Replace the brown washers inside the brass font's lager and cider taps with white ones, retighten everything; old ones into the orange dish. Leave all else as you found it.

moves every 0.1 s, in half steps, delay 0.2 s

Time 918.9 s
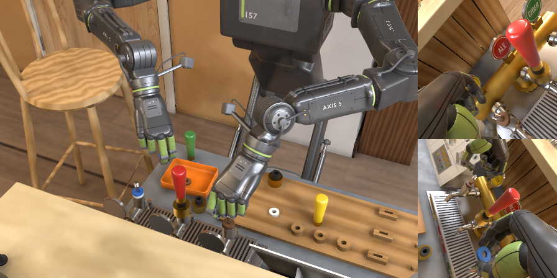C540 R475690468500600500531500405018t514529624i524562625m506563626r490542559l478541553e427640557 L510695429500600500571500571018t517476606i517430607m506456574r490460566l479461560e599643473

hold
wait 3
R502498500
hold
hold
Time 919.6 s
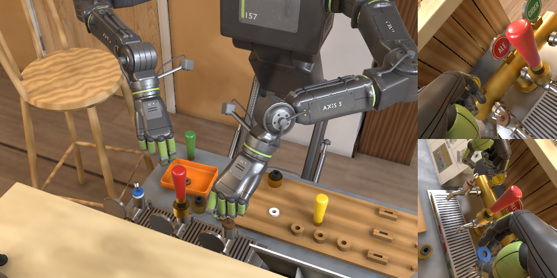C540 R474692469500600500531500405018t514529624i524562625m506563626r490542559l478540553e427640557 L510695429500600500571500571018t517476606i517430607m506456574r490460566l479461560e599643473

R502498502
hold
L502504502
L502520502
L502536500
Rt501505499m500496498r500499501l501500501 L500544500
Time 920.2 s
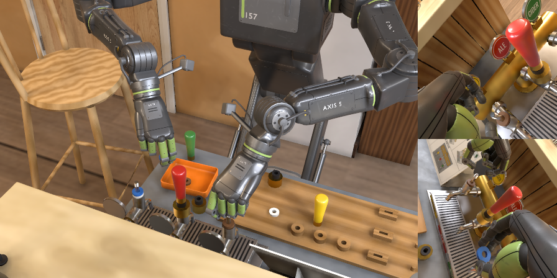C540 R475692468500600500531500405018t514529624i524562625m506563626r490542559l478540553e428640557 L510696429500600500571500571018t517476606i517430607m506456574r490460566l479461560e599643473

L500544502
L502536504
L502522502t500490500i501510500
Lt499498500i500502500m500500499r500500499l500500499
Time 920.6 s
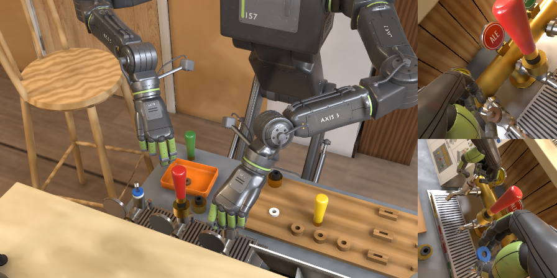C540 R475692468500600500531500405018t515529624i524562625m506562626r490541559l479540554e428640557 L510705429500600500571500571018t517476606i517430607m506456574r490460566l479461560e599648473

Lt500497500i500503500m500500501l501500500
Lt500503499i500501499m500500501
Lt500499499i500504499m500500498r500499498l500500499
Li501504499m500500497r500500497l500500497
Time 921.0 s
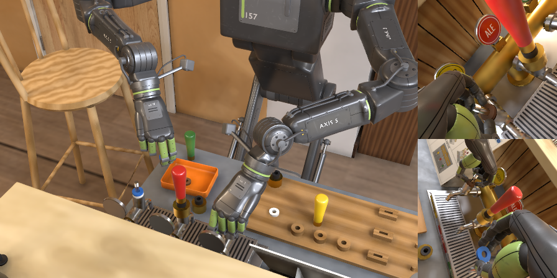C540 R475692468500600500531500405018t515529624i524562625m506562625r490541560l479540554e428640557 L510708429500600500571500571012t517472606i517434608m506457574r490460566l479461559e598649474

Li501505499m500500497
L502498504t501498500m500500497r500500497l501500497
Lt501498500i501505499m500500497r500500497
Lm500500497l500499498
